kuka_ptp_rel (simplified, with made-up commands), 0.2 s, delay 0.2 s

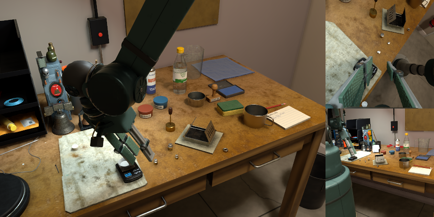R joints -43 38 148 -20 106 87, 584 383 868, 2 -43 -90, -74 -62 28, 50. Torso joints 191. Camera -50 590 1426, 78 -35 -52, -42 -91 -1

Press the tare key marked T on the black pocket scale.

PTP_REL {A1 -0.08, A2 0.00, A3 0.10, A4 -0.29, A5 -0.04, A6 0.35}
GRIP(49.7)
